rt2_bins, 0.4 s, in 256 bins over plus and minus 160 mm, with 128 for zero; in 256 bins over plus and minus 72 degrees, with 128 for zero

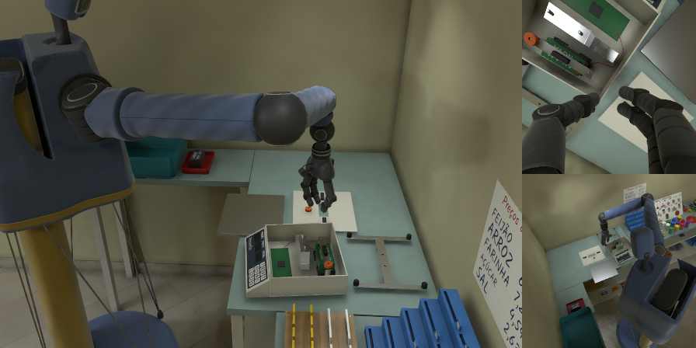R 705 -414 164, 1 -1 -100, -8 100 -1, 29, tips 0 -27 177, 15 25 178, -15 25 178. Base. Camera -78 -1553 1048, 39 78 -49, 89 -45 -1

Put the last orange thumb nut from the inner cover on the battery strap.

0 160 201 100 128 128 183 207 128 128 128 128 128 128 128 128 128 128 128 128
